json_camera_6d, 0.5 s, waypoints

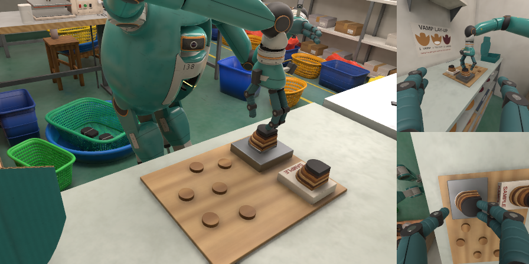R 159 -36 787, -1 85 53, 56 44 -70, 51, tips 0 -34 146, 12 33 147, -12 34 146. L 303 -307 1006, -29 55 -78, -96 -16 25, 126, tips 0 75 145, 12 -74 147, -12 -74 147. Base. Camera 482, 5 -85 -52
{"right": {"position": [0.159, -0.036, 0.787], "rotation": [0.829, -0.290, 0.478, 0.559, 0.445, -0.700], "gripper": 0.051, "thumb": [0.000, -0.034, 0.146], "index": [0.012, 0.033, 0.147], "middle": [-0.012, 0.034, 0.146]}, "left": {"position": [0.303, -0.307, 1.006], "rotation": [-0.011, -0.822, -0.569, -0.956, -0.159, 0.248], "gripper": 0.126, "thumb": [0.000, 0.075, 0.145], "index": [0.012, -0.074, 0.147], "middle": [-0.012, -0.074, 0.147]}, "base": [0.000, 0.000, 0.000]}

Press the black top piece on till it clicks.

{"right": {"position": [0.150, -0.034, 0.802], "rotation": [0.841, -0.299, 0.451, 0.541, 0.456, -0.707], "gripper": 0.052, "thumb": [0.000, -0.035, 0.146], "index": [0.012, 0.033, 0.147], "middle": [-0.012, 0.034, 0.146]}, "left": {"position": [0.303, -0.307, 1.006], "rotation": [-0.010, -0.822, -0.569, -0.956, -0.159, 0.247], "gripper": 0.126, "thumb": [0.000, 0.075, 0.145], "index": [0.012, -0.074, 0.147], "middle": [-0.012, -0.074, 0.147]}, "base": [0.000, 0.000, 0.000]}
